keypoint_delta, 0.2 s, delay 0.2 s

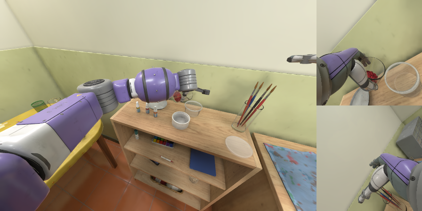R 375 62 262, -7 14 99, 100 -2 7, 96, tips 15 -12 123, 21 106 124, 4 106 125, -13 107 122. L 140 305 504, -1 93 36, -27 34 -90, 68, tips 15 -4 125, 21 -86 125, 4 -86 126, -12 -82 121. Camera 1367, 0 61 79, 100 0 0

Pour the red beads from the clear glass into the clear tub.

R500500500 L500499499504495514496505488t500453491i499527496m501517497r501506499
